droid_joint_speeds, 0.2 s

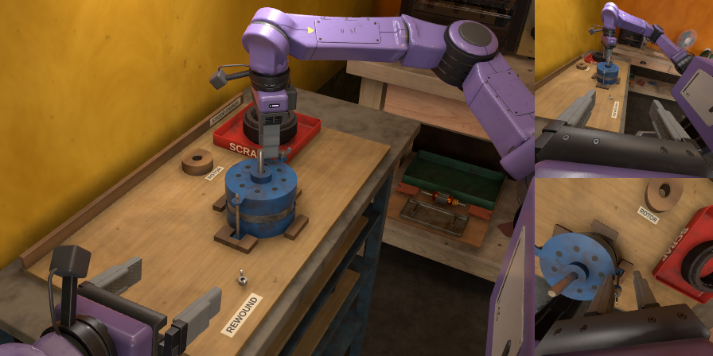R joints 124 50 65 84 72 116 -39, 550 -306 117, -1 0 -100, 51 -86 0, 34. L joints 143 54 36 95 37 -84 112, 490 159 221, -11 -95 -28, -99 11 3, 94. Torso joints 619. Camera 243 531 682, 28 -76 -58, -93 -36 2

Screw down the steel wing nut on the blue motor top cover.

[0.02, 0.07, -0.06, -0.07, -0.02, 0.01, -0.15, 0.64, -0.01, -0.01, 0.00, -0.01, 0.01, 0.00, 0.00, 0.00, 0.000]
